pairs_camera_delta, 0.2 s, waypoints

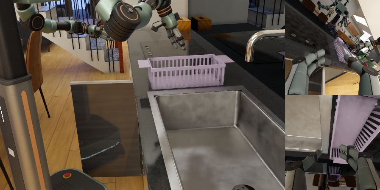R 162 -217 1285, 44 80 40, -23 -33 91, 46, tips 0 -38 146, 12 26 147, -12 26 147. L -181 -353 1731, 93 27 -26, -18 -30 -94, 48, tips 0 38 146, 12 -27 147, -12 -27 147. Camera 1086, -4 -92 -39

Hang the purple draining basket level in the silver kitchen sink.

R: position x=+21 y=+26 z=+13 rotation rx=+0.6 ry=+6.4 rz=+0.1 grip=-13 thumb thumb_x=+0 thumb_y=+12 thumb_z=+0 index index_x=+0 index_y=-2 index_z=+0 middle middle_x=+0 middle_y=-2 middle_z=+0 | L: position x=+17 y=+23 z=-23 rotation rx=-7.8 ry=+1.4 rz=+5.1 grip=-13 thumb thumb_x=+0 thumb_y=-12 thumb_z=+0 index index_x=+0 index_y=+2 index_z=+0 middle middle_x=+0 middle_y=+2 middle_z=+0
